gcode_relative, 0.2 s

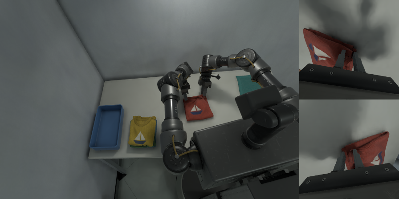R 557 -101 37, -38 16 -91, -92 5 39, 24. L 563 35 37, -32 -9 -94, 94 -14 -30, 24. Base. Camera -79 304 1074, 56 -1 -83, -22 -97 -14

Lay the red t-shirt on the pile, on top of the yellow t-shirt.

T1 G91 G1 X13.0 Y-2.3 Z4.2 A0.0 B-3.7 C-0.2 S28.3
T2 G91 G1 X12.5 Y-0.9 Z4.2 A-0.3 B-2.9 C0.2 S27.9
